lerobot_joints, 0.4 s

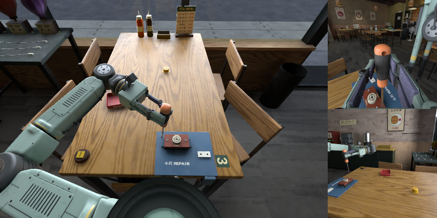R joints -79 81 88 107 16 97 87, 527 2 223, -56 -82 -15, -82 57 0, 32. Torso joints 603. Base. Head 0 50. Camera 233 0 598, 64 0 -77, 0 -100 0
{"j1.pos": -78.6, "j2.pos": 81.5, "j3.pos": 88.4, "j4.pos": 107.4, "j5.pos": 15.8, "j6.pos": 96.5, "j7.pos": 86.9, "grip.pos": 26, "t1.pos": 602.7, "forward.pos": 0.0, "left.pos": 0.0, "turn_left.pos": 0.0, "pan.pos": 0.0, "tilt.pos": 50.0}

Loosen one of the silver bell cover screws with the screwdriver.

{"j1.pos": -79.1, "j2.pos": 78.4, "j3.pos": 89.6, "j4.pos": 106.5, "j5.pos": 14.2, "j6.pos": 92.8, "j7.pos": 86.5, "grip.pos": 0, "t1.pos": 602.7, "forward.pos": 0.0, "left.pos": 0.0, "turn_left.pos": 0.0, "pan.pos": 0.0, "tilt.pos": 49.9}
